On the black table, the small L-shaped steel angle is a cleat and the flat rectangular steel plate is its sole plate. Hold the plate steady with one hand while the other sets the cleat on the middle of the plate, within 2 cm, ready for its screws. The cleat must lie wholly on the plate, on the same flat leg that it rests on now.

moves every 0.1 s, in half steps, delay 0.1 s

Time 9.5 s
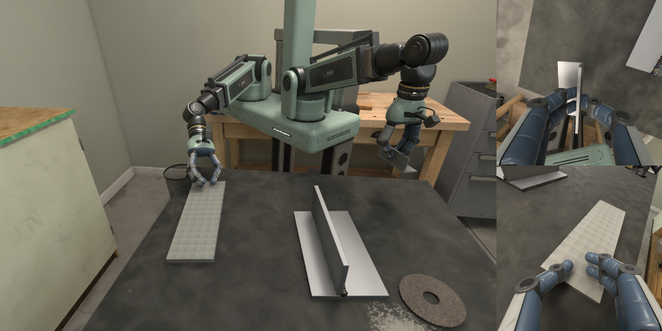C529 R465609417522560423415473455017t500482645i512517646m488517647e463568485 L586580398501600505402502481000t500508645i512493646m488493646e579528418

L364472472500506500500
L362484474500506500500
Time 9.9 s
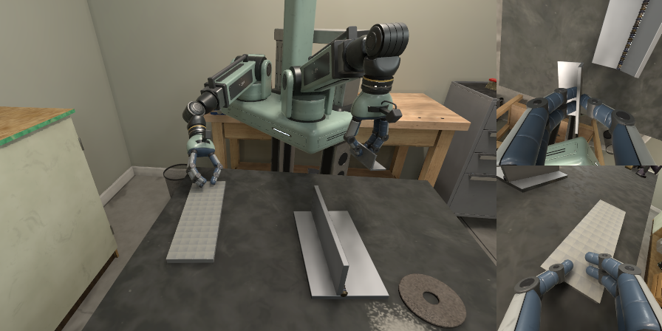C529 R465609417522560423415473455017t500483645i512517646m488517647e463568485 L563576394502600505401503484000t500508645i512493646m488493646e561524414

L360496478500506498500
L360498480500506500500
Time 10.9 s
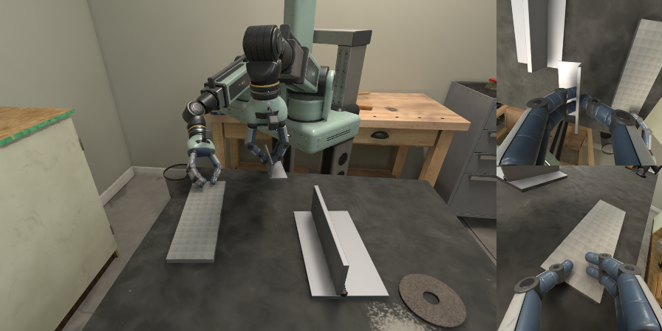C529 R465609417522560423415474455017t500482645i512517646m488517647e463568485 L505575386506600504400506493000t500508645i512493646m488493646e513523405

L358500490500508498500t500481490i500517491m500517491
L360506492500508498500
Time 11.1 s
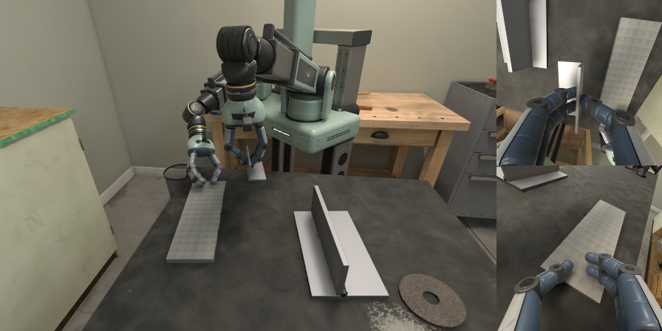C529 R465609417522560423415474455017t500482645i512517646m488517647e463568485 L493575386507600505400507495000t500508645i512493646m488493646e503522404

L362514492500508498500
L370534494500506500500
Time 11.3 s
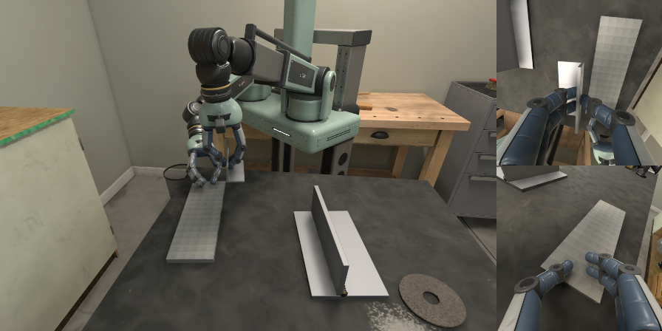C529 R465609417522560423415474455017t500482645i512517646m488517647e463568485 L481576385508600504400508498000t500508645i512493646m488493646e492522402

L380558494500506500500
L404584498498506500500
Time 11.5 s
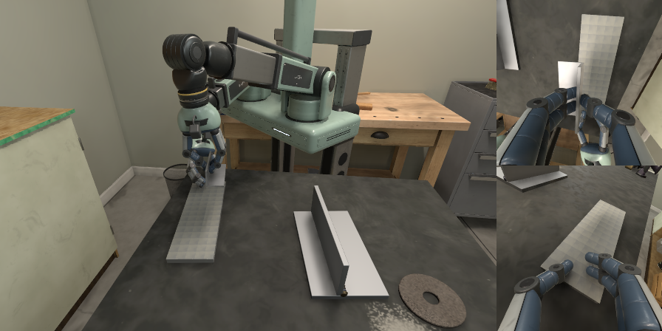C529 R465609417522560423415474455017t500482645i512517646m488517647e463568485 L468581384508600504400508500000t500508645i512493646m488493646e478526400

Rt500491503 L430604500498506498500
L460606504
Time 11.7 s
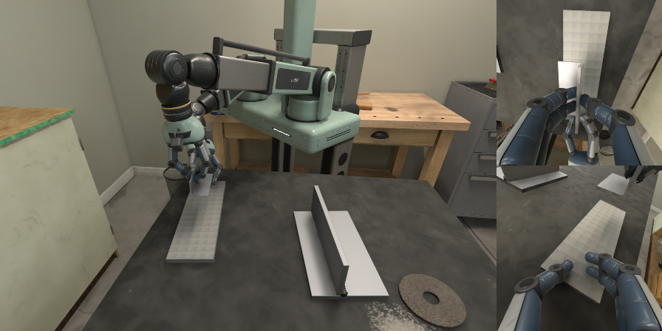C529 R465609417522560423415474455017t500482645i512517646m488517647e463568485 L461589384509600504400509502000t500508645i512493646m488493646e472533400

L482596504500502500500
L496574504
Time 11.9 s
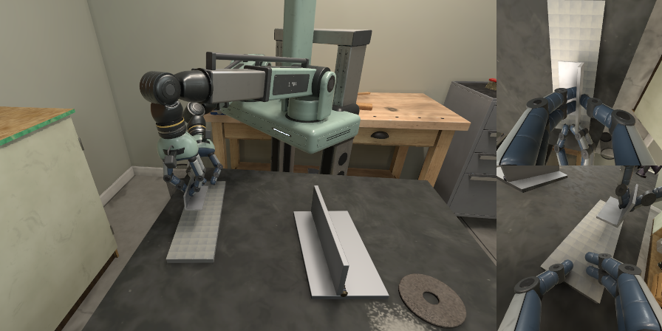C529 R465609417522560423415474455017t500482645i512517646m488517647e463568485 L459596385510599504400509502000t500508645i512493646m488493646e470537401

L500556504
L500538502
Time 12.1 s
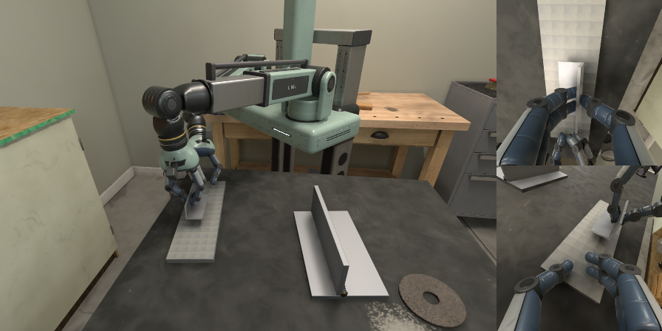C529 R465609417522560423415474455017t500483645i512517646m488517647e463568485 L459604385509600504400509503000t500508645i512493646m488493646e470545401

L500524502
L500514500
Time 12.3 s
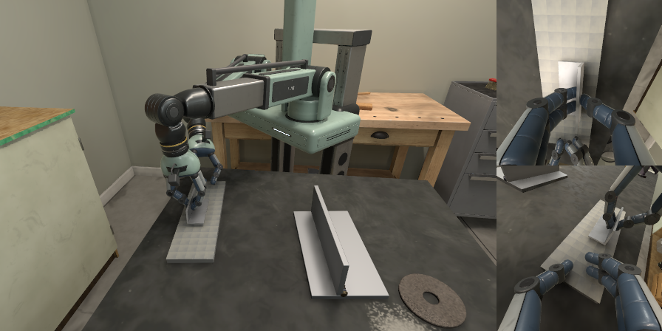C529 R465609417522560423415474455017t500483645i512517646m488517647e463568485 L459606385509600504400509503000t500508645i512493646m488493646e470546401

hold
hold
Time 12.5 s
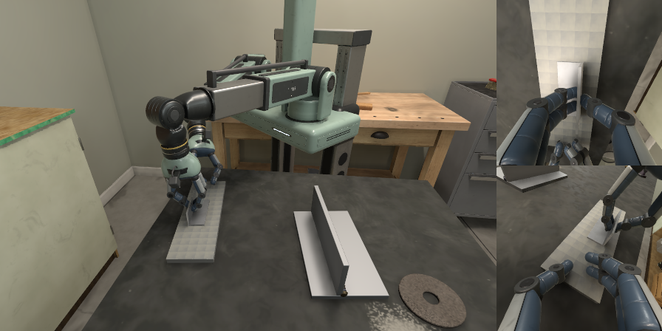C529 R465609417522560423415474455017t500483645i512517646m488517647e463568485 L459607385509600504400509503000t500508645i512493646m488493646e470547402

Lt500485493i500513494m500513494
Lt500495498i500504498m500504498
L498500498t500501500i500499500m500499500
L498498498t500503500i500497500m500497500
Rt500491503 L498486498t500505500i500495500m500495500
